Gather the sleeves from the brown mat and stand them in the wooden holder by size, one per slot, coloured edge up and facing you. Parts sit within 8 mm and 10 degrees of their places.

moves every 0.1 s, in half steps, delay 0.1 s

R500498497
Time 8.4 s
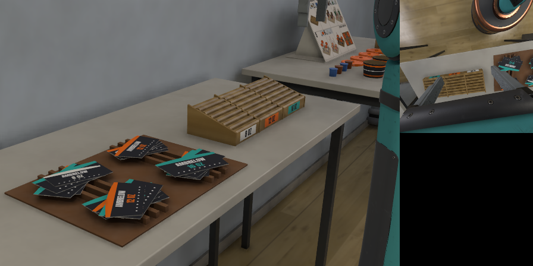C520 R565536524500600500449500414110

R495502493
R487508488500496500500
R463528472500484500500
R433550455500466500500
R405574438500448500500
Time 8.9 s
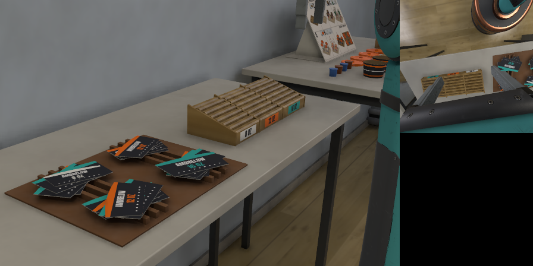C520 R563538523500600500451500413110

R389588428501440501495
R383598423501438501500
R379602422501438501490
R379606422499440501500
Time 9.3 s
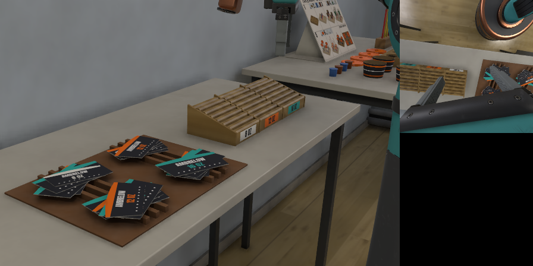C520 R546552512501600500480500402105

R379606422499442501492
R381608423499442501500
R382610424500442503493
R388616427500440503500
